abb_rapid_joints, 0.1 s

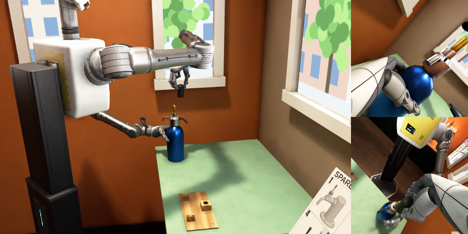R joints 83 29 -62 73 120 -102 -92, 618 -23 1173, 2 -1 -100, -92 39 -2, 27, tips 15 27 134, 26 70 136, 7 71 135, -11 46 60. L joints 29 33 -71 82 47 18 79, 588 -4 895, -8 -98 -17, -100 8 0, 89, tips 10 4 134, 25 -100 136, 6 -101 135, -12 -102 131. Torso joints 882. Base. Camera -555 -1196 1564, 66 68 -32, 71 -70 -3
T_ROB_R: MoveAbsJ [83.1,28.9,-61.9,72.8,120.4,-101.5,-91.6], vmax, fine, tool0;
T_ROB_R: g_MoveTo 27.3;
T_ROB_R: Set_thumb [14.7,26.9,133.6];
T_ROB_R: Set_index [26.1,70.4,135.6];
T_ROB_R: Set_middle [7.1,70.5,134.9];
T_ROB_R: Set_ring [-10.7,46.4,59.9];
T_ROB_L: MoveAbsJ [28.8,32.9,-71.0,82.0,46.9,17.8,79.2], vmax, fine, tool0;
T_ROB_L: g_MoveTo 89.2;
T_ROB_L: Set_thumb [9.5,4.4,134.4];
T_ROB_L: Set_index [24.7,-100.5,135.7];
T_ROB_L: Set_middle [6.0,-101.4,135.5];
T_ROB_L: Set_ring [-11.5,-102.3,131.3];
Set_torso [882.3];
Set_base [0.0,0.0,0.0];

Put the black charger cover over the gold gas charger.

T_ROB_R: MoveAbsJ [82.1,28.5,-62.8,77.6,121.0,-100.1,-90.3], vmax, fine, tool0;
T_ROB_R: g_MoveTo 12.5;
T_ROB_R: Set_thumb [15.7,40.8,130.6];
T_ROB_R: Set_index [24.8,63.6,134.1];
T_ROB_R: Set_middle [6.8,65.6,132.9];
T_ROB_R: Set_ring [-10.6,45.6,60.6];
T_ROB_L: MoveAbsJ [28.8,32.8,-71.2,81.7,47.0,18.0,79.3], vmax, fine, tool0;
T_ROB_L: g_MoveTo 74.7;
T_ROB_L: Set_thumb [12.6,-27.6,136.4];
T_ROB_L: Set_index [23.1,-76.7,135.6];
T_ROB_L: Set_middle [5.8,-90.6,135.5];
T_ROB_L: Set_ring [-11.5,-97.3,132.4];
Set_base [0.0,-0.1,0.0];
